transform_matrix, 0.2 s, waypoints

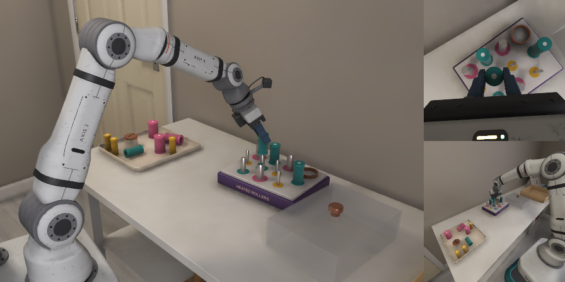R 688 37 151, 49 -14 -86, -28 -96 0, 31. Camera -99 -916 676, 49 77 -40, 84 -54 -1
matrix: 0.828 -0.280 0.486 0.688 -0.243 -0.960 -0.139 0.037 0.506 -0.003 -0.863 0.151; gripper: 0.031

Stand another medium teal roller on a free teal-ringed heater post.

matrix: 0.828 -0.280 0.486 0.688 -0.242 -0.960 -0.140 0.037 0.506 -0.002 -0.863 0.141; gripper: 0.025
